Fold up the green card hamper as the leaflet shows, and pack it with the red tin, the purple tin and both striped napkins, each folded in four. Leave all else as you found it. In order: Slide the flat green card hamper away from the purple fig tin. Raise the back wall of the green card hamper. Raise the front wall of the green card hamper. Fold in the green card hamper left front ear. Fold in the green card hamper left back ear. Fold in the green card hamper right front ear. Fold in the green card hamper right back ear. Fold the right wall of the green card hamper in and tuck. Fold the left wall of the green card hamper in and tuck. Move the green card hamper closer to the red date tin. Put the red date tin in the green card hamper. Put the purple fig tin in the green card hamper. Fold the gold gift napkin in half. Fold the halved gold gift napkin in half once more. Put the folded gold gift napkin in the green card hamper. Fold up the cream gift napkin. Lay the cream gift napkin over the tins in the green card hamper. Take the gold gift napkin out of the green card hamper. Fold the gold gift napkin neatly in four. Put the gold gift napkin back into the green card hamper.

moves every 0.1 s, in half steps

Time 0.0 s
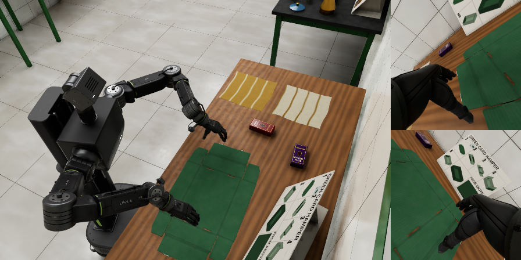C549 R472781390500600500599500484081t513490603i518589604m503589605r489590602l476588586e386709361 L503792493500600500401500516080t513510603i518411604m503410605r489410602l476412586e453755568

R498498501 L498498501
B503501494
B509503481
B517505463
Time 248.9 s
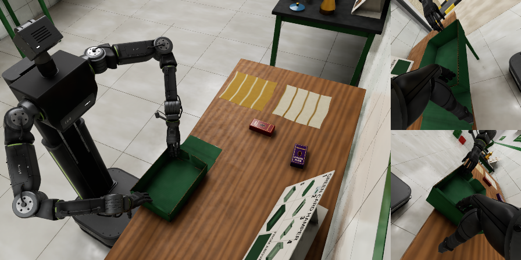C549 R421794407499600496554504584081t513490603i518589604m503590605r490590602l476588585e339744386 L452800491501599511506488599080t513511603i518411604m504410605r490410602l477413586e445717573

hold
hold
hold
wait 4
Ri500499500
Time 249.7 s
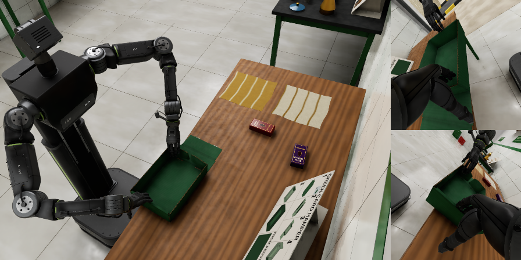C549 R422794407499600496554503584081t513490603i518589604m503590605r490590602l476588585e338744387 L452800491501599511506488599080t513511603i518411604m504410605r490410602l477413586e445717572

hold
Rm499498503
hold
hold
hold
Ri500501500
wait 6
Rm499497502
hold
hold
R497512499
R497506499 L498500501
R497500499 L494500502
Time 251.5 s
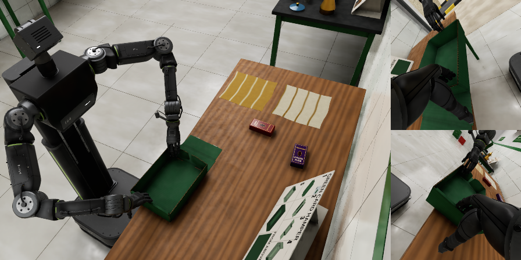C549 R422794407499600496554504584081t513490603i518590604m503590605r490590602l476588585e339744387 L452800491501599512506488599080t513511603i518411604m504410605r490410602l477413586e445717573

R496496500 L488498507
R496496501 L483498511
L481498512
L480498510500498500500
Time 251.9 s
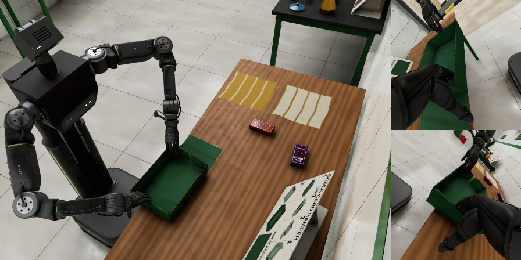C549 R421793407497600495554506584081t513490603i518590604m503589607r490590602l476588585e339744386 L450800493501599511506488599080t513511603i518411604m504410605r490410602l477413586e444717574

Rm500498500 L479500508500496500500
L479500506500492500500
Rm501499499 L476500505500492500500
L474500504500492500500
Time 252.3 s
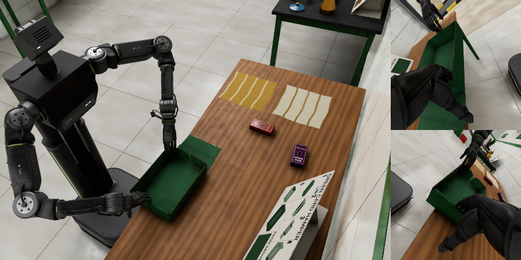C549 R421793407497600494554507584081t513490603i518590604m503589606r490590602l476588585e339744386 L447800494501599512502488599080t513511603i518411604m504410605r490410602l477413586e443717576

L474500504500492500500
L474500504500490500500
L474498506500490500500
L474500506500492500500
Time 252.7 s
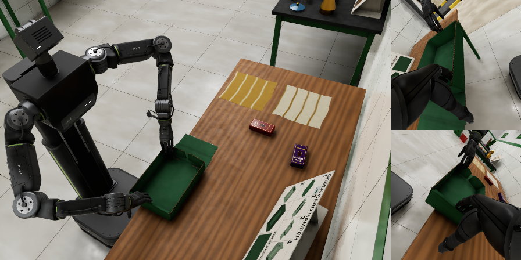C549 R421793407496600494554507584081t513490603i518590604m503589605r490590602l476588585e339744386 L443800494500599512497488599080t513511603i518411604m504410605r490410602l477413586e442718578

L476500505500492500500
L479500502
Rm500500499 L485498501500496500500
Rm500501500 L497490497
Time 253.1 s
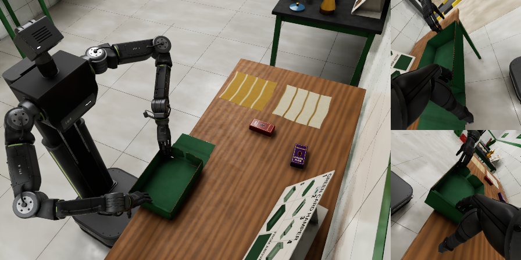C549 R421793407496600494554507584081t513490603i518590604m504589605r490590602l476588585e339744386 L440800495500599512494488599080t513511603i518411604m504410605r490410602l477413586e441719579

L507480495
L511464496498500501500
L510452498496502500500
L508440503492504501500
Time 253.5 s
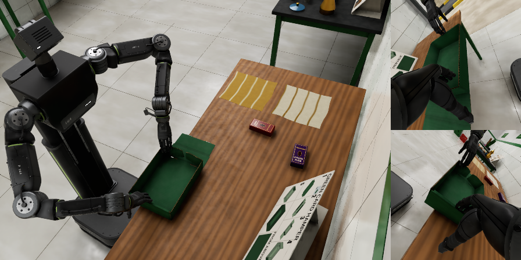C549 R421793407496600494554507584081t513490603i518590604m504589605r490590602l476588585e339744386 L442794494500599510494490599080t513511603i518411604m504410605r490410602l477413586e441717580

R498500501 L506436510492506501500
L511446524489506500500
L517460534489508500500
L520474540489508500500
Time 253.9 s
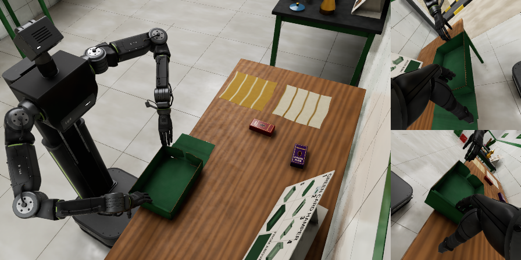C549 R421793407496600494554507584081t513490603i518590604m504589605r490590602l476588585e339744386 L444786497500600505498495600080t513511603i518411604m504410605r490410602l477413586e437713586

Rm499501500 L521482539489510500500
L519488533
L515492527494506500500
L509494518
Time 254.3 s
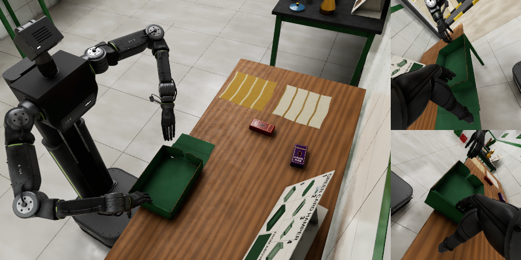C549 R421793407496600494554507584081t513490603i518590604m503589605r490590602l476588585e339744386 L447784502500600500502500600080t513511603i518411604m504410605r490410602l477413586e433712592

hold
hold
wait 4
L497502499
Rm500501499 L500502500
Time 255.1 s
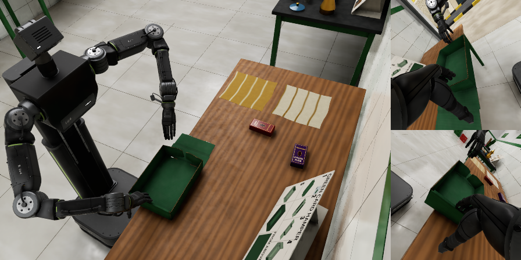C549 R421793407496600494554507584081t513490603i518590604m503589605r490590602l476588585e339744386 L448784503500600500503500600080t513511603i518411604m504410605r490410602l477413586e433712592

hold
hold
hold
hold
Rm501501501
hold
Rm500500501
Rm500499500
hold
Rm500499500
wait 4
Rm500499500
hold
hold
hold
Rm500498500
Rm499498501
hold
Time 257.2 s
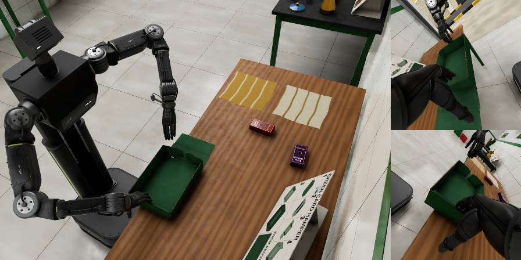C549 R421793407496600494554507584081t513490603i518590604m503589605r490590602l476588585e339744386 L448784503500600500503500600080t513511603i518411604m504410605r490410602l477413586e433712592

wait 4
Rm500499500
Rm500499500
Rm501500500
hold
hold
Rm499500500
hold
hold
Le496514501
Le491526505
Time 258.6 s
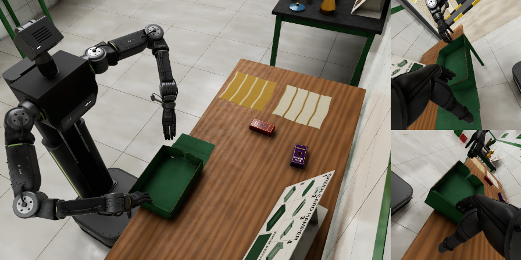C549 R421794407496600494554507584081t513490603i518590604m503589605r490590602l476588585e339744386 L448784503500600500503500600080t513511603i518411604m504410605r490410602l477413586e433712592

Le488536507
Le488534507
Rm501500500 Le487538505
Le485540506
